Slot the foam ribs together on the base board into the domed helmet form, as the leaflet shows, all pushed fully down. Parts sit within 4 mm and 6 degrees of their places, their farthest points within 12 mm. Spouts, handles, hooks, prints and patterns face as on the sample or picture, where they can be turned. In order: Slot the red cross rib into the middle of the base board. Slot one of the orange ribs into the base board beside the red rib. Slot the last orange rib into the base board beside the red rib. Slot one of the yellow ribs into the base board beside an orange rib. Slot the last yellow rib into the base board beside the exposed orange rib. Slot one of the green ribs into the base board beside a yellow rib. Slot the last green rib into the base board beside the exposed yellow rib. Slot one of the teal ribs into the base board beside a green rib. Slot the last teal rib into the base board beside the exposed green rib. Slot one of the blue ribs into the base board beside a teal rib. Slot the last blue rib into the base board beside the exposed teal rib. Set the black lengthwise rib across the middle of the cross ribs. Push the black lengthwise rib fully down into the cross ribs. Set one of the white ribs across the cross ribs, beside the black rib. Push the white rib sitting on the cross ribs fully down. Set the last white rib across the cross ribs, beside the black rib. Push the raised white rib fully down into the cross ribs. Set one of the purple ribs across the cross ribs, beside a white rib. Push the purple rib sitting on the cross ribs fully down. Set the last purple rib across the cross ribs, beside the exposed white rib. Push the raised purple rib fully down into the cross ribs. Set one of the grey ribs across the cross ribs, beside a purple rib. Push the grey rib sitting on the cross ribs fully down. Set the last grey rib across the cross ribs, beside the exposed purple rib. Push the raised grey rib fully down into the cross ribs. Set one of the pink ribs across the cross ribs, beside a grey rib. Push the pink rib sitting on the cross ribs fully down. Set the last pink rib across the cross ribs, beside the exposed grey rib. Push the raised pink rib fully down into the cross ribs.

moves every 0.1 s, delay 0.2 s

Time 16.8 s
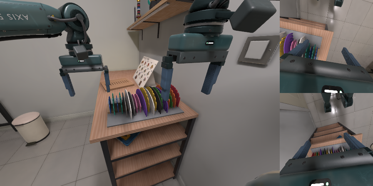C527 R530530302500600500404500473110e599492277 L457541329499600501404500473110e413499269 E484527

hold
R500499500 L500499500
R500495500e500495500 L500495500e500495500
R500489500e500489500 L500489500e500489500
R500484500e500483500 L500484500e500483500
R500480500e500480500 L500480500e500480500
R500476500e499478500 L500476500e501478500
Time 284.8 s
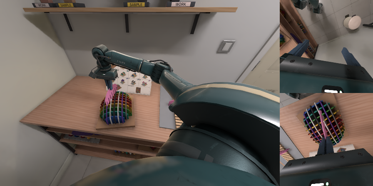C541 R450593365500600500401500512003e519555346 L400535212499600500429499429110e399516145 E455541

R468510497501488500500
R477518498501494500500
R488520499
R496518500
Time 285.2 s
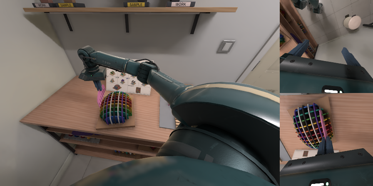C541 R435596363500600500401500490003e506554342 L400535212499600500429499429110e399516145 E455541

R500511500
R500506500
R500502500
R500501500
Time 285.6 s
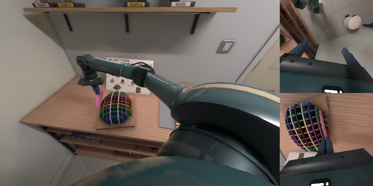C541 R433602363499600501401499489003e505556341 L400535212499600500429499429110e399516145 E455541

hold
hold
R501504501499500500500
R501508502
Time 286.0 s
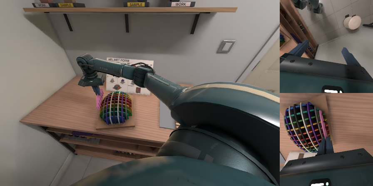C541 R433602363499600501401499489003e505556341 L400535212499600500429499429110e399516145 E455541

R501509501
R500509500
R500511500
R500515500
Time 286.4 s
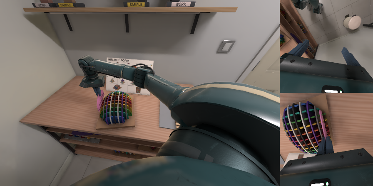C541 R433606364499600500401499489003e505558341 L400535212499600500429500429110e399516145 E455541

R501520500
R501523500
R501522501
R501517501
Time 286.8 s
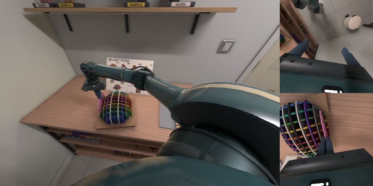C541 R433613364499600499401499489003e505561340 L400535212499600500429500429110e399516145 E455541

R501509501
hold
hold
hold
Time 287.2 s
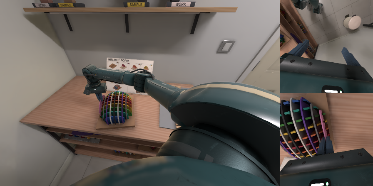C541 R433617364499600500401499489003e505562339 L400535212499600500429500429110e399516145 E455541

R501502500500500499510
hold
hold
hold
R500493500
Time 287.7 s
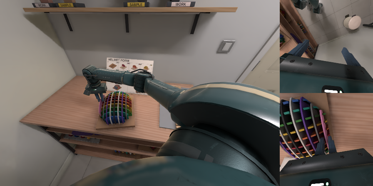C541 R433617364499600500401499489013e505562339 L400535212499600500429499429110e399516145 E455541

R500481500
R496477500
R491484499
R489497498
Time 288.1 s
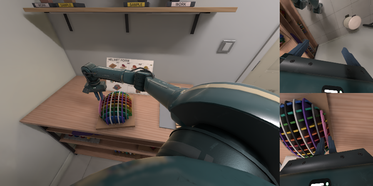C541 R432611364499600500401499489013e505560340 L400535212499600500429499429110e399516145 E455541

R494507499
R498513500
R499515500
R499516500
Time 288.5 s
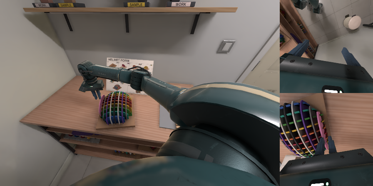C541 R430613363500600500401500489013e502560338 L400535212499600500429499429110e399516145 E455541

R500520499
R500521500
R500519500
R500513500
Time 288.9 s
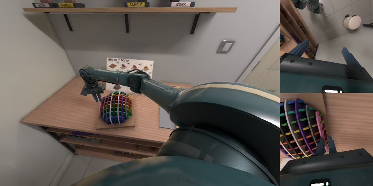C541 R430620363500600500401500489013e500562337 L400535212499600500429499429110e399516145 E455541

R500508499
hold
hold
R501503500
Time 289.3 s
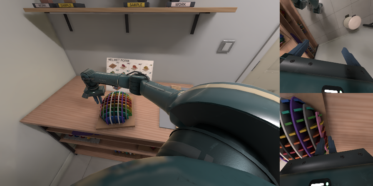C541 R429622363500600500401500489013e500563336 L400535212499600500429500429110e399516145 E455541

R501499500
R501492500
R500479500
R500465500
R508463501500502500500
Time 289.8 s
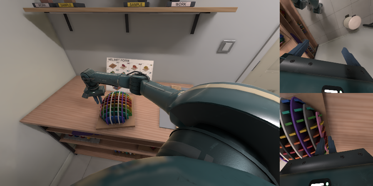C541 R430620363500600500401500489013e501562337 L400535212499600500429500429110e399516145 E455541

R523472502499506500500e527498513
R537485503499511500500e539505516
R545495504500515500500
R548499503500517500500
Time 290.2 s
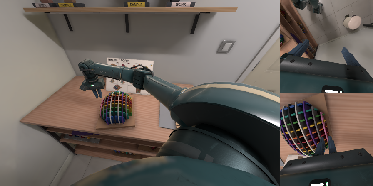C541 R436607364499600500400499495013e511560343 L400535212499600500429500429110e399516145 E455541

R548500503499518500500
R548500504499519500500
R549500504499519499500
R549500503500518499500
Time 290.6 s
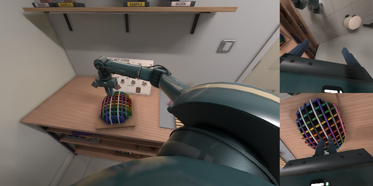C541 R456606366499600500402499520013e532561347 L400535212499600500429500429110e399516145 E455541

R548500503500518500500
R548500503499518500500
R548500504499518500500
R548500504500519500500
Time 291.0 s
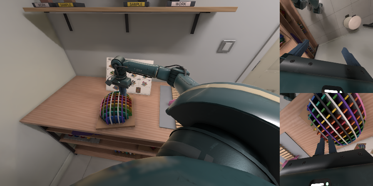C541 R477606367499600500411499546013e552560346 L400535212499600500429500429110e399516145 E455541

R548500504500519500500
R548499504500518499500
R548499504499518499500
R549500503499518500500
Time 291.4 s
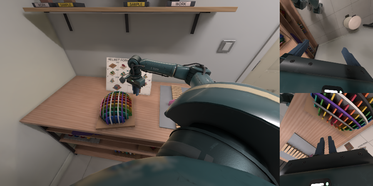C541 R498607369499600499428500569013e571555341 L400535212499600500429500429110e399516145 E455541

R550500503500518500500
R549499504500518500500
R548499504500518500500
R549500504500519499500
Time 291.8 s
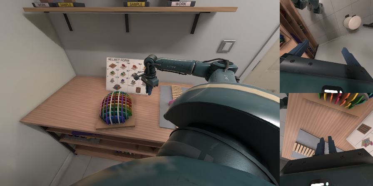C541 R519607370499600499448500586013e586545332 L400535212499600500429500429110e399516145 E455541

R549500503500519499500
R549499503500518500500
R549499504500518500500
R549499504500518500500
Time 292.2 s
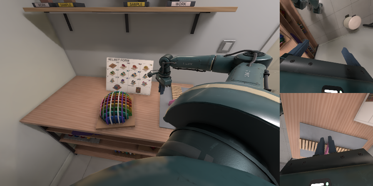C541 R539607372499600499474501597013e596534322 L400535212499600500429500429110e399516145 E455541

R548500503500518500500
R549500503500518500500
R549501503500518499500
R541510503500513499500
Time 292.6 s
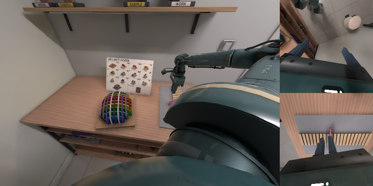C541 R560607374498600499501501600013e601525314 L400535212499600500429500429110e399516145 E455541

R528524502500507500500
R515532500
R506530500
R501521500500499499500
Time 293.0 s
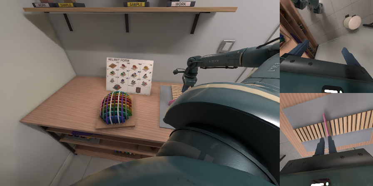C541 R575614375498600499517502599013e601525313 L400535212499600500429500429110e399516145 E455541

R499511500
R500505500
R500503500
R500502500
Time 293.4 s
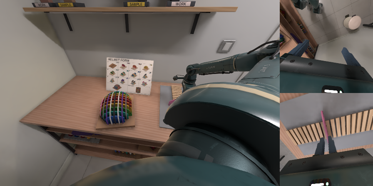C541 R575621375499600498516502599013e600527316 L400535212499600500429500429110e399516145 E455541

hold
hold
R500503500
R500507500
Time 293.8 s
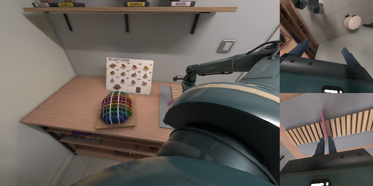C541 R575622375499600499516502599013e600527316 L400535212499600500429500429110e399516145 E455541

R500510500
R500511500
R500511500
R500510500
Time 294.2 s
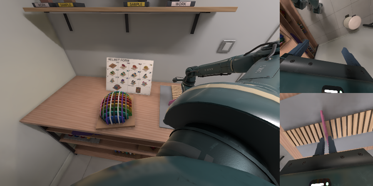C541 R575626375499600498516502599013e599528317 L400535212499600500429499429110e399516145 E455541

R499508500
R500505500
R500503500
hold
